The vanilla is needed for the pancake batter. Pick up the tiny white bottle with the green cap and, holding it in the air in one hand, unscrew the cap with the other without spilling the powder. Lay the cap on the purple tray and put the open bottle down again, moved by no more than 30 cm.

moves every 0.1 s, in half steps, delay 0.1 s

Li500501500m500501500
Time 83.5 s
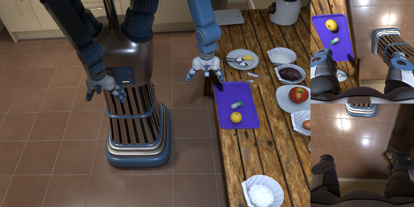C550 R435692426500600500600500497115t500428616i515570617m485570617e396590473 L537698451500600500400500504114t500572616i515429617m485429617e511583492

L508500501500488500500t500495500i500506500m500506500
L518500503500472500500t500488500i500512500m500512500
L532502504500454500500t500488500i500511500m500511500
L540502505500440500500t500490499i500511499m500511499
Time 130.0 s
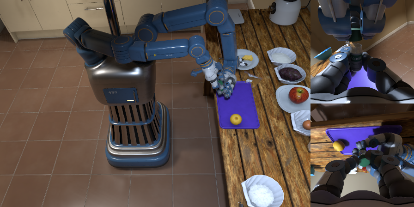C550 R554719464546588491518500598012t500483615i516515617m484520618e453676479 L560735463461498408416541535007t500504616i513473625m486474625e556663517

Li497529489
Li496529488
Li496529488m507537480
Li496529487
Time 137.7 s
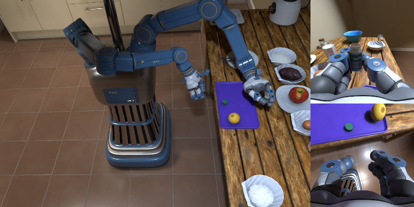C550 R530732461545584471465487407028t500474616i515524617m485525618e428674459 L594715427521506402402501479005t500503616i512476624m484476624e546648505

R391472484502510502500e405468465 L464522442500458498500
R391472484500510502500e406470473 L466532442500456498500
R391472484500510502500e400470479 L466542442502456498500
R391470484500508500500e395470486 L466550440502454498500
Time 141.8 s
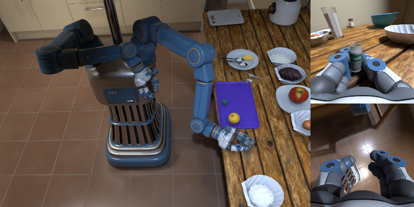C550 R480719454540585466452488413028t500474616i515524617m485525618e384662453 L576751396583507444444505417004t500503616i512476624m485476624e534682468

Lm507535481
Li495525488m507536482
Li495524489
hold
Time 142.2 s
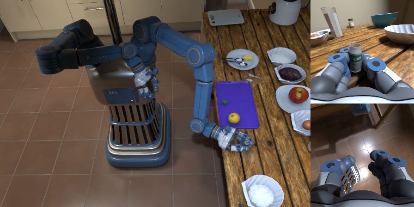C550 R480719454540585466452488413028t500474616i515524617m485525618e384662453 L576751396583507444444505417004t500503615i512477623m485475624e534682468

Li495524490m507536482
hold
hold
hold
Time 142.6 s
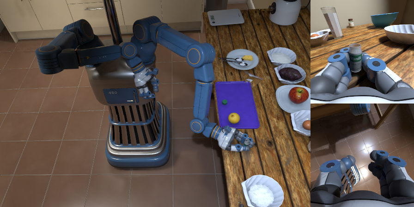C550 R480719454540585466452488413028t500474616i515524617m485525618e384662453 L576751396583507444444505417005t500503616i512476624m485474625e534682468

hold
Lm506537481
hold
hold
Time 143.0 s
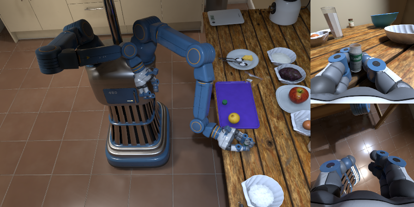C550 R480719454540585466452488413028t500474616i515524617m485525618e384662453 L576751396583507444444505417005t500503616i512476624m484475625e534682468

L500504502
L500508502m506537480
hold
hold
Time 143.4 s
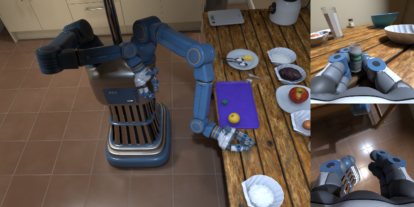C550 R480719454540585466452488413028t500474616i515524617m485525618e384662453 L576752396583507444444505417005t500503616i512476624m485475624e534683468

hold
Li496525489
hold
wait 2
Lt500490493i500500501m500501500
